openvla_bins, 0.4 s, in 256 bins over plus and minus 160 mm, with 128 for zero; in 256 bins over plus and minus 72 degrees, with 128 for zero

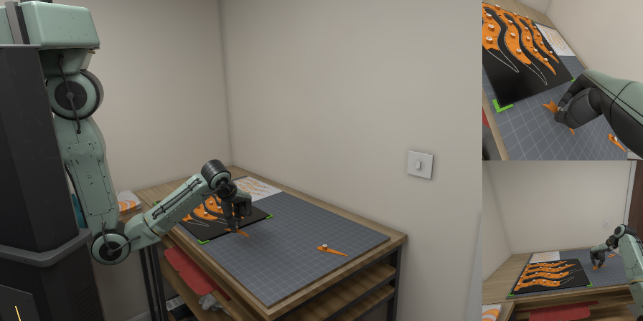R -18 220 1153, 8 95 31, 43 -31 85, 2, tips 19 40 149, 21 70 150, 8 53 82, -13 50 73. Base. Camera 628, -7 -95 -29

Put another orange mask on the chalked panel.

98 111 204 127 126 127 0 128 128 128 128 128 128 128 128 128 128 128 128 128 128 128
